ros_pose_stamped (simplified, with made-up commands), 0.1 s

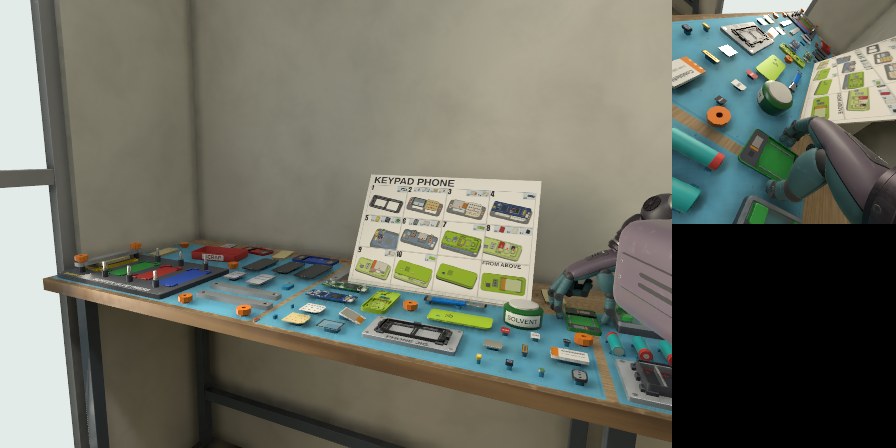R 604 3 817, 0 0 -100, 28 96 0, 62, tips 15 9 124, 24 85 125, 6 85 125, -10 40 66, -21 39 60. Base. Camera -270 358 1130, 97 16 -17, 16 -99 2
pose: {position: {x: 0.6036, y: 0.0030, z: 0.8167}, orientation: {x: 0.143, y: 0.990, z: 0.000, w: 0.001}}
gripper: {position: 0.0616}
thumb: {thumb_x: 0.0153, thumb_y: 0.0086, thumb_z: 0.1244}
index: {index_x: 0.0238, index_y: 0.0852, index_z: 0.1254}
middle: {middle_x: 0.0061, middle_y: 0.0854, middle_z: 0.1253}
ring: {ring_x: -0.0101, ring_y: 0.0400, ring_z: 0.0661}
little: {little_x: -0.0214, little_y: 0.0393, little_z: 0.0597}
base: {forward: 0.0000, left: 0.0000, turn_left: 0.000}

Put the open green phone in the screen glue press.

pose: {position: {x: 0.6044, y: 0.0028, z: 0.8130}, orientation: {x: 0.144, y: 0.990, z: 0.000, w: 0.002}}
gripper: {position: 0.0614}
thumb: {thumb_x: 0.0153, thumb_y: 0.0090, thumb_z: 0.1244}
index: {index_x: 0.0238, index_y: 0.0847, index_z: 0.1251}
middle: {middle_x: 0.0062, middle_y: 0.0848, middle_z: 0.1253}
ring: {ring_x: -0.0101, ring_y: 0.0400, ring_z: 0.0664}
little: {little_x: -0.0207, little_y: 0.0396, little_z: 0.0598}
